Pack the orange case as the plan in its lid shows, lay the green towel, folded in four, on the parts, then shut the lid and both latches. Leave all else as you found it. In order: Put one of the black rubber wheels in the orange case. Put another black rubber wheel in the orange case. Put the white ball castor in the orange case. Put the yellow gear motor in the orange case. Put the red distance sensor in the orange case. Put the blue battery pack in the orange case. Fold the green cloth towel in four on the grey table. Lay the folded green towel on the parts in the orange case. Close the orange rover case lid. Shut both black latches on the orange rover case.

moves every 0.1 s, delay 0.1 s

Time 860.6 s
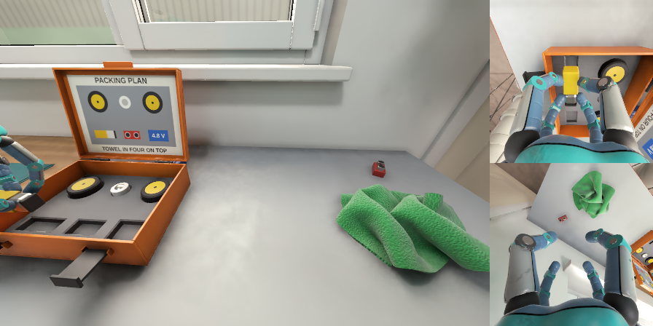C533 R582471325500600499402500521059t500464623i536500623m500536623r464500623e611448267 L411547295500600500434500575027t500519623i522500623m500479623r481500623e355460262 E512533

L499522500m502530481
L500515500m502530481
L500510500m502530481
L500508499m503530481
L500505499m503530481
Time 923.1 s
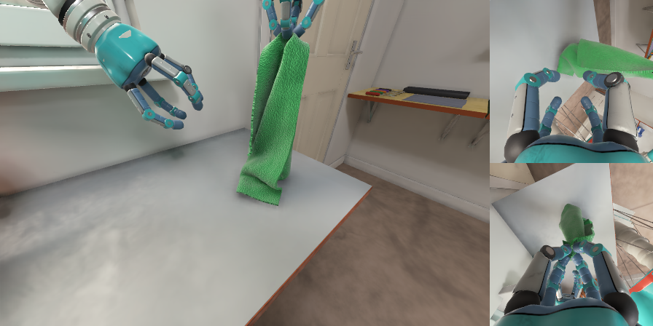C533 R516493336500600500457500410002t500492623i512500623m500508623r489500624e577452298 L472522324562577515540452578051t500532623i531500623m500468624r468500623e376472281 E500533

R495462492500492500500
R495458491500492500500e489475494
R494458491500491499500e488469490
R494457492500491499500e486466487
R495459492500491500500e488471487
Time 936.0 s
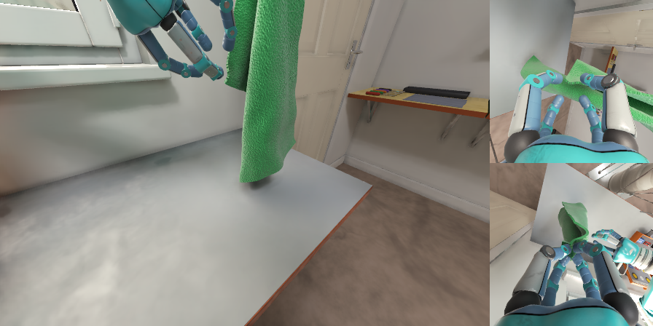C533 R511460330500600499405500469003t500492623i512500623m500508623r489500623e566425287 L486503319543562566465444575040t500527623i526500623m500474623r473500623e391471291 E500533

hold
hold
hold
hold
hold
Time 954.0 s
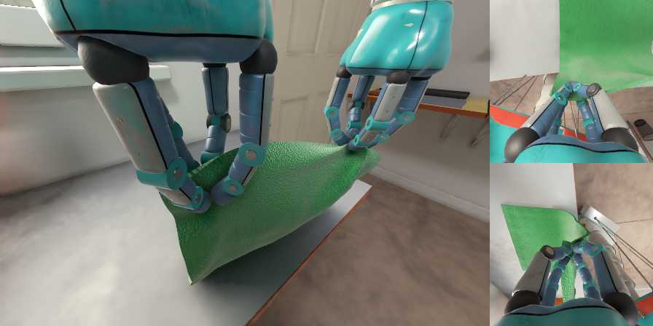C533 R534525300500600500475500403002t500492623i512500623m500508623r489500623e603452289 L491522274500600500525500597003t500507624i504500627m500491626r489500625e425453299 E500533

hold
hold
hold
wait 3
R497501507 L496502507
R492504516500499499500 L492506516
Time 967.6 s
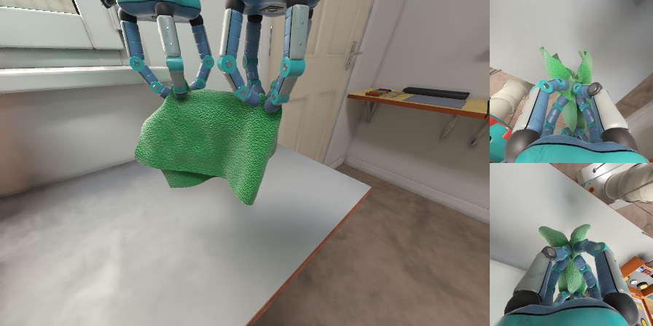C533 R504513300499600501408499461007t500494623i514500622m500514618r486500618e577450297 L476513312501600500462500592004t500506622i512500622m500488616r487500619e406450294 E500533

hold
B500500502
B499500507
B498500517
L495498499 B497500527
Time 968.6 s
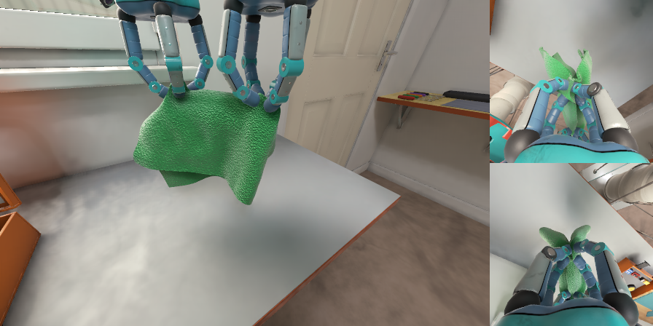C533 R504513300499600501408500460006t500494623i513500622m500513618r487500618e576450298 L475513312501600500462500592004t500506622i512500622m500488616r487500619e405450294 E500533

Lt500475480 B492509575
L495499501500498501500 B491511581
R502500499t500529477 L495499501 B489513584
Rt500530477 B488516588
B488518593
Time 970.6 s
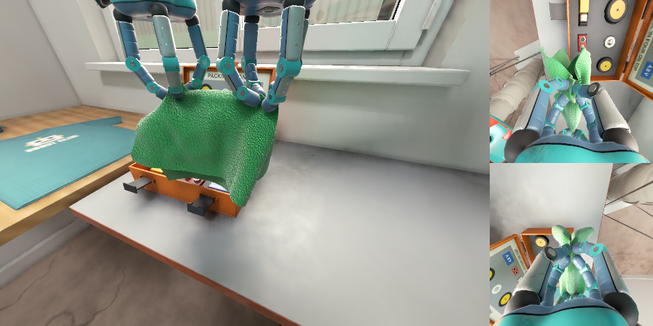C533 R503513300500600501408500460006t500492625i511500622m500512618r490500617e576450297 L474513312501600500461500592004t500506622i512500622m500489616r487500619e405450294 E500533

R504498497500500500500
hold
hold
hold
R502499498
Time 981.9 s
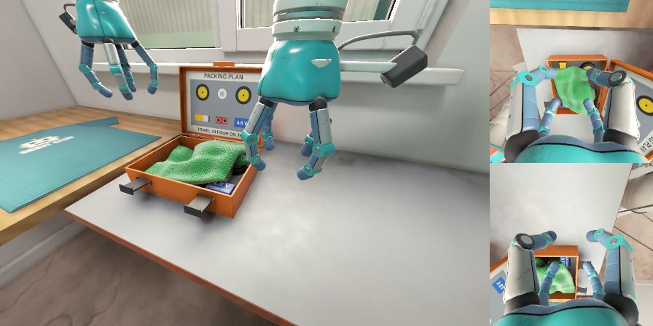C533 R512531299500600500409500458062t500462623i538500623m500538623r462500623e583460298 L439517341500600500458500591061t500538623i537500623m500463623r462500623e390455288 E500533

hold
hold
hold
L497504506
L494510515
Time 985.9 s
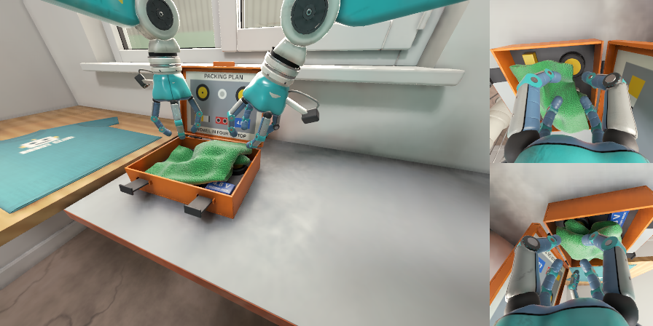C533 R500539336464591521409470472045t500471623i529500623m500529623r471500623e585475298 L458542349500600500461500592046t500530623i529500623m500471623r471500623e409470298 E500533

L500498499
hold
hold
R499498499499503502500t500491500i509500500m500509500r491500500 Lt500502500i502500500m500498500r498500500
R498498499498507504500t500485500i515500500m500516500r485500500
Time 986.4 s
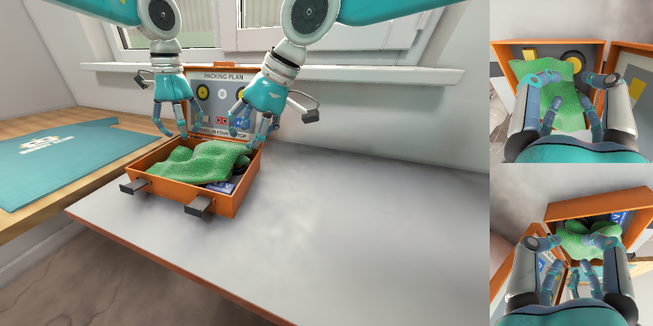C533 R500539336464591521409470472045t500471623i529500623m500529623r471500623e585475298 L458542349500600500458500591046t500530623i529500623m500470623r471500623e409470298 E500533

R497498499497512507500m500514500 Li502500500
R496498499496515509500
R494497499495518512500t500497500r496500500
R492497499494521514500
R493497500493522515500
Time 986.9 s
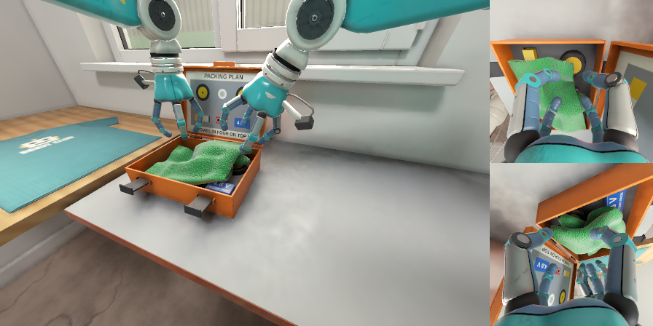C533 R497538336456586525410456495075t500456623i544500623m500544623r456500623e588478298 L458542349500600500458500591050t500532623i531500623m500469623r469500623e409470298 E500533

R493497500492521515500
R494497499493518513500
R495498499494514510500
R496498499495510508500
R497499499497507506500 L500500499
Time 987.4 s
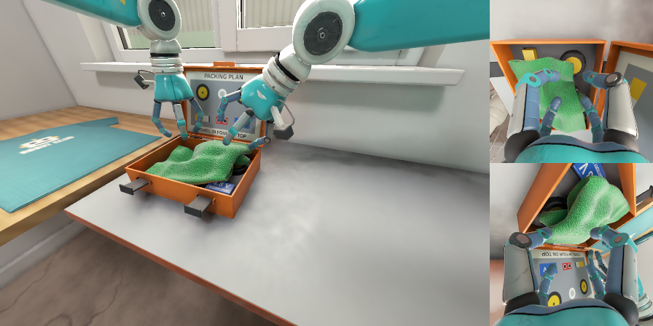C533 R494537336446578531428438532076t500455623i544500623m500544623r456500623e590486296 L458542349500600500458500591050t500532623i531500623m500469623r469500623e409470298 E500533

R498503499 L497506499498500500500
R498507499e499502500 L494514498495500500500
R499510500500500500500 L492519498493501500500
R499509500 L493519499493501500500
R498509499 L496515499496500500500
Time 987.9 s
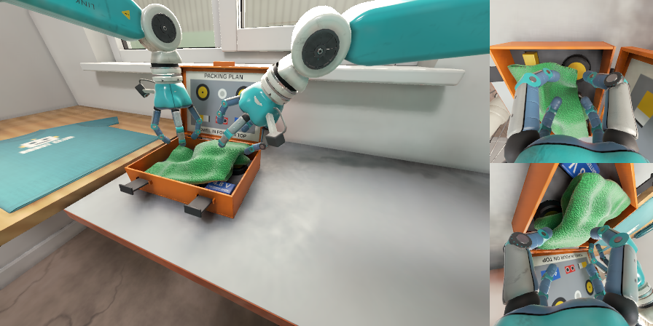C533 R492540336444576533434435538076t500455623i544500623m500544623r456500623e590488295 L456548348500600494459506591050t500532623i531500623m500469623r469500623e410474299 E500533

R496509499 L498512498
R494507500 L499511498
R492503502 L500510499
R491499502
R490496502 L500501499
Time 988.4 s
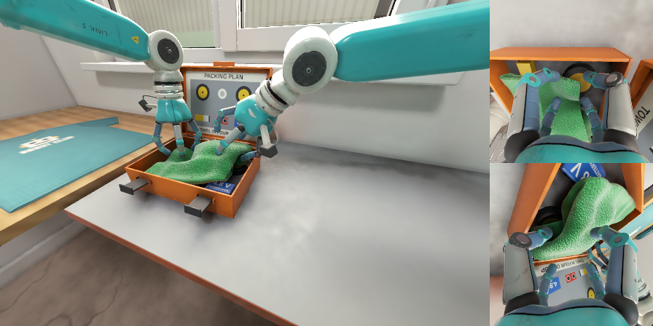C533 R490545337444576533434435538076t500455623i544500623m500544623r456500623e587491296 L455556348500599490459509591050t500532623i531500623m500469623r469500623e412479299 E500533

R490494502
R492494501
R495496500
hold
hold
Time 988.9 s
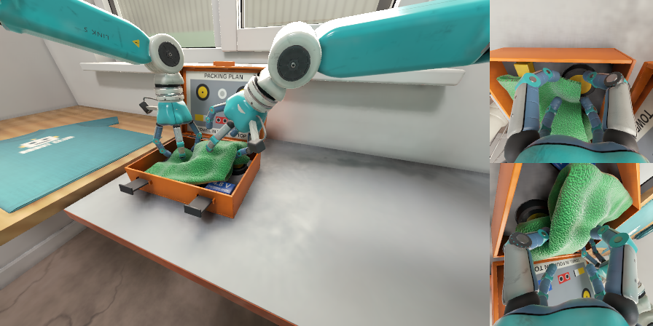C533 R485543338444576533434436538076t500455623i544500623m500544623r456500623e583491297 L455556348500600490459509591050t500532623i531500623m500469623r469500623e412479299 E500533

hold
hold
R499500499t500505500i495500500m500495500r505500500
R498502499499501500500
R498503499t500505500i495500500m500495500r505500500
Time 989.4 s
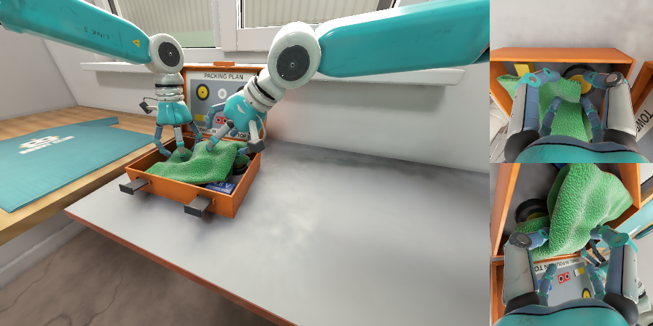C533 R485543338444576533434435538074t500456623i544500623m500544623r456500623e583491297 L455556348500599490459509591050t500532623i531500623m500469623r469500623e412479299 E500533

R498503499t500505500i495500500m500495500r505500500
R499502498t500505500i495500500m500495500r505500500
R500501498t500505500i495500500m500495500r505500500
R502500498t500505500i495500500m500495500r505500500
R502500498t500505500i495500500m500495500r505500500 Lt500496500i496500500m500504500r504500500
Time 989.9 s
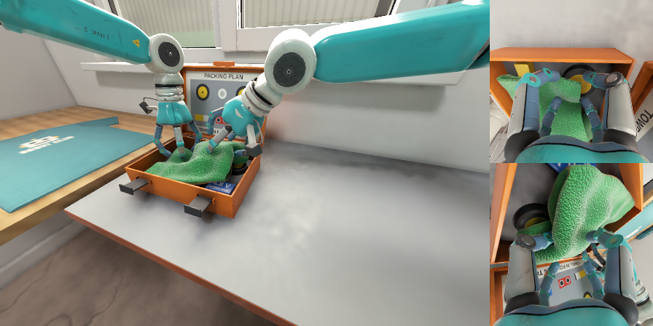C533 R485545338445577532434436539059t500464623i536500623m500536623r464500623e582492296 L455556348500600490459509591050t500532623i531500623m500469623r469500623e412479299 E500533

R502499498t500505500i495500500m500495500r505500500 L501498499t500495500i495500500m500505500r505500500
Rt500505500i495500500m500495500r505500500 L501498498t500495500i495500500m500505500r505500500
R502498498t500505500i495500500m500495500r505500500 Lt500495500i495500500m500505500r505500500
R503498498t500505500i495500500m500495500r505500500 L500498498t500495500i495500500m500505500r505500500
R503498498t500505500i495500500m500495500r505500500 L500498498t500495500i495500500m500505500r505500500
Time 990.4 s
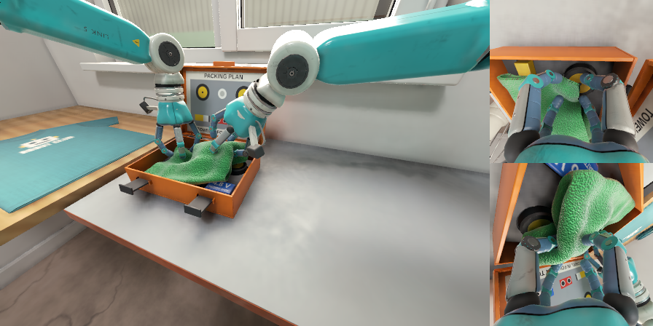C533 R486546337445577532434436539044t500472623i529500623m500529623r471500623e583492296 L455556347500599490459509591039t500526623i526500623m500474623r474500623e412479299 E500533

R503498498t500505500i495500500m500495500r505500500 L500498498t500495500i495500500m500505500r505500500
R502498498t500505500i495500500m500495500r505500500 L500498498t500495500i495500500m500505500r505500500
R502498498t500505500i495500500m500495500r505500500 L500498498t500495500i494500500m500505500r505500500
R503498497t500506500i495500500m500495500r506500500 L500498497t500495500i494500500m500505500r506500500
R503499498t500506500i495500500m500495500r506500500 Lt500495500i494500500m500505500r506500500
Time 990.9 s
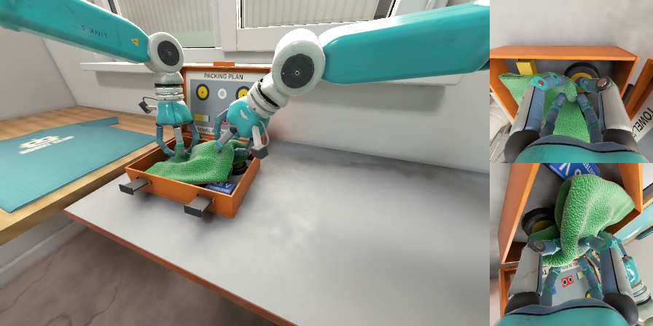C533 R487546336445577532434436539030t500479623i522500623m500522623r477500623e584492296 L455556347500600490459509591024t500518623i520500624m500480623r480500623e412479299 E500533

R502500498t500506500i495500500m500495500r506500500 Lt500495500i494500499m500506499r506500499
R502500498t500506499i494500500m500494500r507500499 Lt500495500i493500499m500506499r506500499
R503500498t500507499i494500500m500494500r508500499 Lt500495500i493500499m500507499r506500499
R503501498t500507499i493500500m500494500r508500499 Lt500495500i494500499m500507499r506500500
R503501498t500502499i492500499m500493499r508500499 Lt500494500i493500499m500508499r506500500
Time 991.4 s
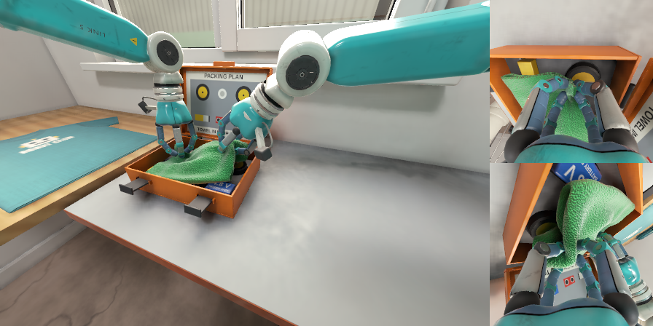C533 R488546336445577532434436539017t500485624i517500624m500516624r483500624e586493295 L455556346500600490459509591014t500511624i514500624m500484624r487500623e411479298 E500533

R503500498i491500498m500493499r509500498 Lt500493499i492500499m500509498r506500499
R502500498i490500498m500492499r505500498 Lt500498499m500504498r508500499
Ri495500498m500492499 Lt500498498i496500498r509500499
Rm500491498 Lt500494497i492500496m500508496r505500497
Rm500489500 Lt500483491i478500487m500523488r519500487
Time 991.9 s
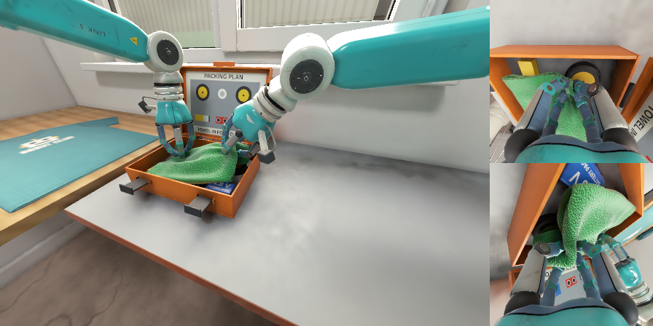C533 R489547335445577532434436539014t500484625i514500626m500511625r485500625e587493295 L455555346500600490459509591013t500510625i513500626m500484625r490500626e411479299 E500533

Rt500514493i479500489m500481489r519500490 Lt500474483i465500474m500535475r531500474
Rt500524486i466500477m500469474r532500478 Lt500470477i459500464m500541465r536500465
Rt500530479i458500464m500462459r540500466 Lr535500466
Rm500463462 Li461500465r535500467
Ri460500465r538500468 Lm500539466
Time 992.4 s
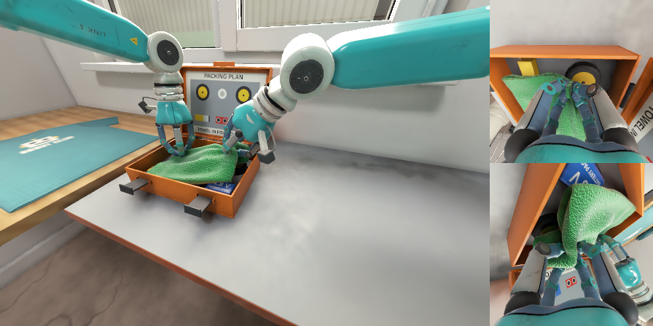C533 R489547335445577532434436539007t500487623i511500624m500507625r487500623e587493295 L455556346500599490459509591005t500507624i510500624m500488624r493500623e411479299 E500533

hold
hold
R499490496 L499489498
R498483493500499498500 L498478496
R497480491500492493500 L498468493501500500500
R496483491500486488500 L497464491502500500500
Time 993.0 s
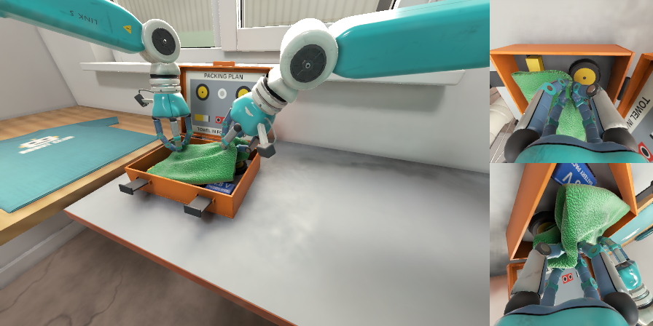C533 R489543333446578531432437538006t500487623i511500624m500507625r488500623e587491296 L454550345500600490459509591005t500507624i510500624m500488624r493500623e409476298 E500533

R496485491499482485500 L495463489504500500500
R496486491498480485500 L494466487506500500500
R496488492497482487500 L495470487506500500500
R497491493498487491500 L497477489504500500500
R499494496499493495500 L498487494
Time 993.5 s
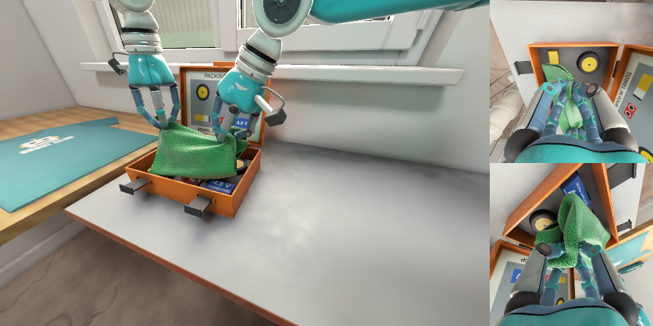C533 R487536329459590513411457514006t500487623i511500624m500507624r488500623e578479300 L452533340500600499459501591005t500507624i510500624m500488624r493500623e399464295 E500533

hold
hold
L500498500
hold
hold
hold
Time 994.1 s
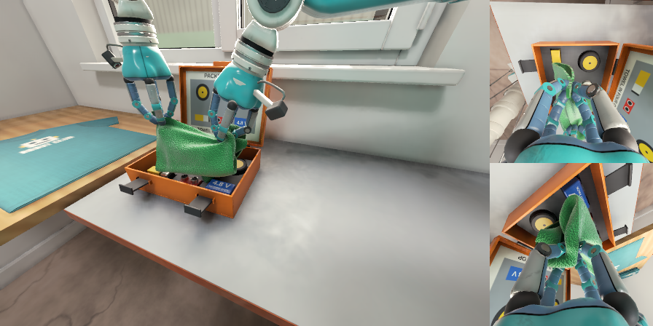C533 R487536328461591511409460511006t500487623i511500624m500507624r488500623e576477300 L452531339500600499459501591005t500507624i510500624m500488624r493500623e398462294 E500533

R501501500501503503500
R501504502502506507500 L500499500
R502506503502508510500e515509497 L501499501
R502506503503510511500 L501499502
R502506503503511512500 L501499501
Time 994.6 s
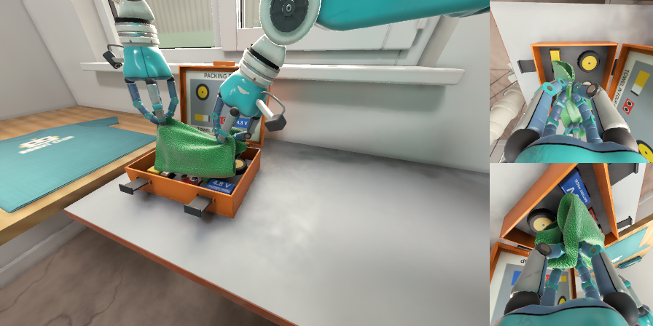C533 R487538330452586518416449518006t500487623i511500624m500507625r488500623e580480299 L452531340500600499459501591005t500507624i510500624m500488624r493500623e398462294 E500533

R501505503502510513500 L501499501
R501504503501508511500
R501503502501506509500t500526481i462500466m500464464r537500469 L500499500
R499500501t500519487i470500477m500473476r529500479 L500499500
R498497500t500505496i491500493m500494492r510500494
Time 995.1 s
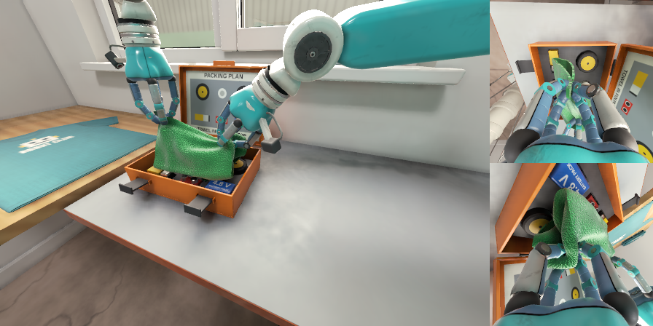C533 R488541332440575528431434528006t500487623i511500624m500507625r488500623e588488296 L453531341500600499459500591005t500507624i510500624m500488624r493500623e399463294 E500533

R496495501t500494500i507500499m500511498r494500500
R496495501t500493501i510500500m500513499r492500500
R497495500t500493501i510500500m500514500r492500500
R497495500i507500500m500508501r494500500
R497496500i502500500m500502501r498500500
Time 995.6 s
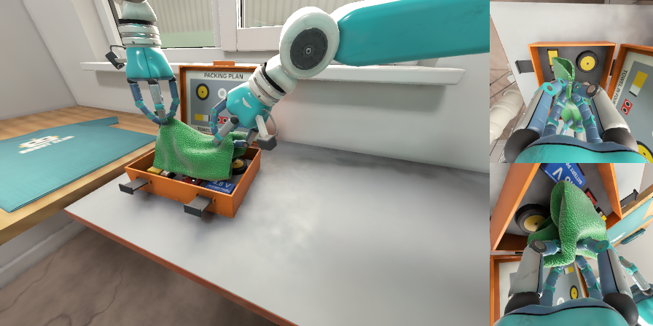C533 R486539333440575528431434528027t500479624i520500623m500520623r480500623e587488296 L453531341500600499459500591005t500507624i510500624m500488624r493500623e399463294 E500533

R498497500t500501499i499500500r501500500
R499498500t500502500m500499500
Rt500504499i496500499m500496498r504500499
Rt500507498i492500497m500491496r509500497
R500498499t500507497i492500496m500491496
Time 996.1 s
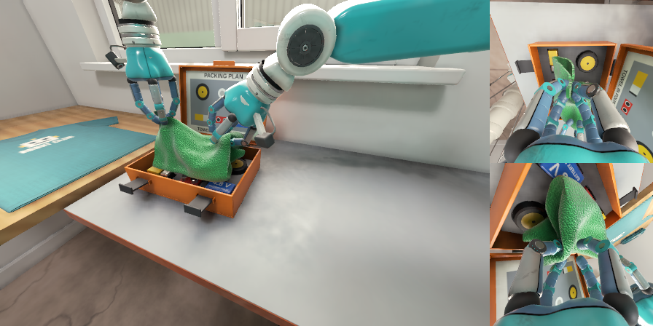C533 R485538333440575529431434528025t500481623i519500623m500519622r481500623e586488297 L453531341500600499459501591005t500507624i510500624m500488624r493500623e399463294 E500533

Rt500503499i496500499m500495499r504500499
Rm500500501
Rt500499501i501500501m500502502r498500501
Ri501500501
Rt500502500i498500500m500499500r502500500
R500498499500501501500t500511495i486500493m500487493r514500493
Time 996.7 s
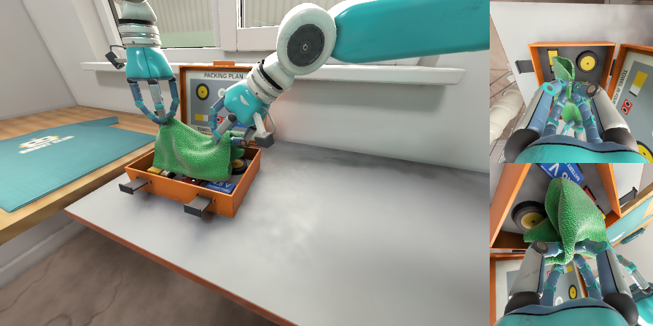C533 R485538333440575528431434528017t500484622i516500622m500514622r485500622e586488297 L453531341500600499459500591005t500507624i510500624m500488624r493500623e399463294 E500533

R500497499t500519489i474500483m500475483r526500483
R501496499t500523484i469500475m500471476r530500475
Ri471500477m500477482r528500478
R501497498i474500479
R501497498m500480484r525500480
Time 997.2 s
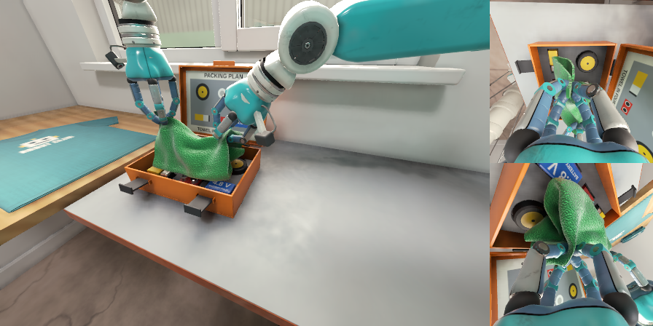C533 R485537333440574529431433529002t500487621i507500619m500503616r493500618e586488297 L453531341500600499459500591005t500507624i510500624m500488624r493500623e399463294 E500533

Rt500523484m500480483r525500479
hold
R500498499
R500497499 L500498499
R501491498500496496500 L500492499
R501484496499492490500 L500485499
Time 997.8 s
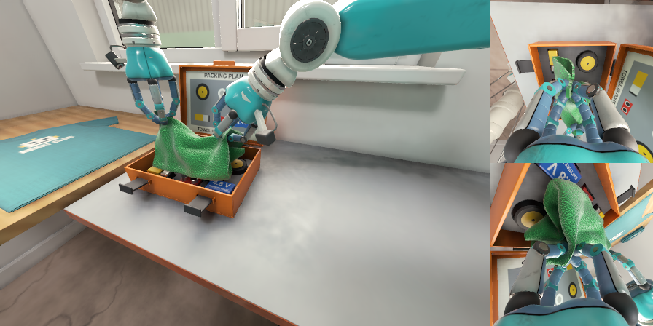C533 R485537332440575528431434529002t500487621i507500619m500503616r493500619e587487297 L453531341500600499459501591005t500507624i510500624m500488624r493500623e399463294 E500533

R501477495499488486500 L500478499
R501473493498486484500 L500475498
R502476493497487486500 L500477499
R501481495497490490500t500524484 L499483499
R501490497499494495500 L499491499
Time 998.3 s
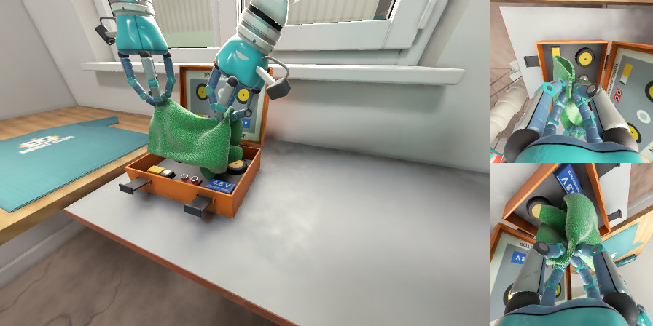C533 R487526330455588514412454513002t500487621i507500619m500502616r493500619e580473300 L453520341500600499459500591005t500507624i510500624m500488624r493500623e399458294 E500533

hold
L501498499
R500498499
hold
hold
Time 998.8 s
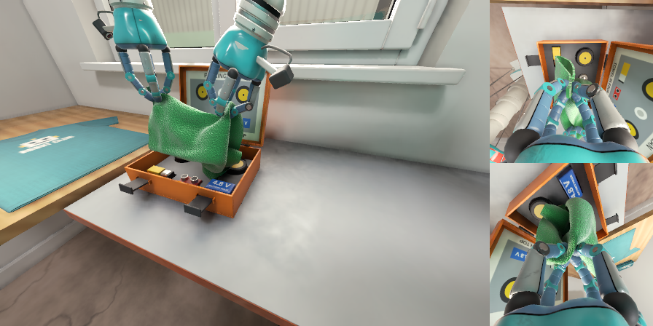C533 R487524329457590512411456510002t500487622i507500619m500502616r493500619e578471300 L453519341500600499459501591005t500507624i510500624m500488624r493500623e399457293 E500533

hold
hold
hold
hold
hold
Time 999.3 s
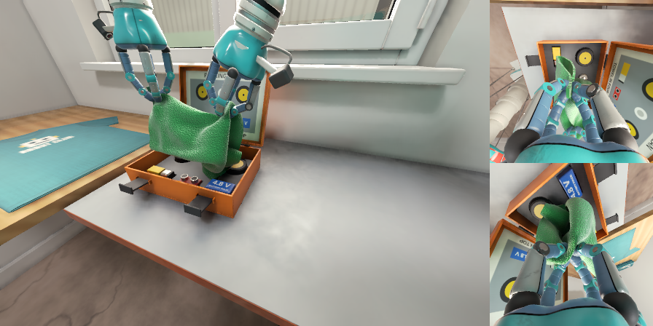C533 R487524329457590512411456510002t500487622i507500619m500502616r493500619e578471300 L453519341500600499459501591005t500507624i510500624m500488624r493500623e399457293 E500533

hold
Rt500522485i477500481m500482485r524500481 Lt500469474i458500459m500542460r537500462
Rt500511493i489500492m500495496r511500492 Lt500469472i458500457m500542458r538500459
Rt500494500i510500502m500515505r490500502 Lt500468472
Rt500485501i521500504m500526507r479500504
Rt500485501i523500504m500528507r478500504
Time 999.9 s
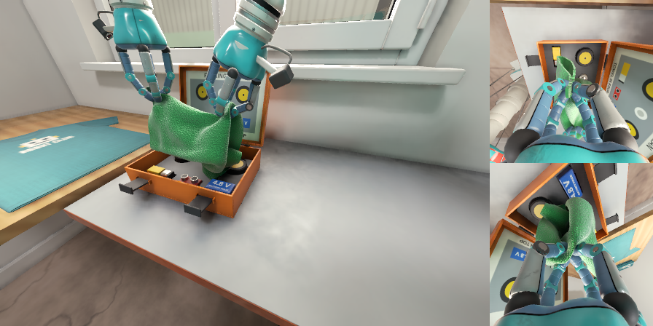C533 R487524329457590512411456510006t500485622i508500619m500504616r491500619e578471300 L453519341500600499459501591005t500507624i510500624m500488624r494500623e399457293 E500533

Rt500487501i517500503m500517504r484500503
Rt500496500i507500501m500507501r494500501
Rt500501500i501500500
Ri499500500
hold
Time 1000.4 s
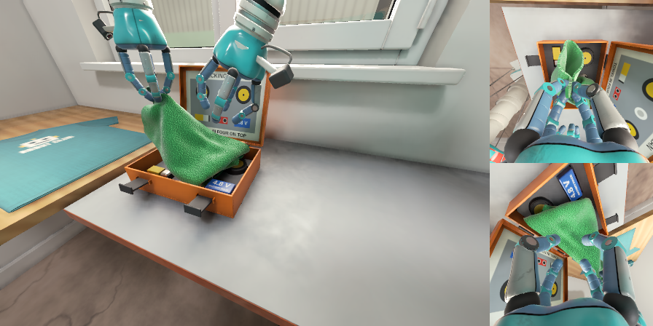C533 R487524329457590512411456510046t500470623i530500623m500529623r471500623e578471300 L453519341500600499459501591005t500507624i510500624m500488624r494500623e399457293 E500533

hold
hold
hold
hold
R503498498
R511494495
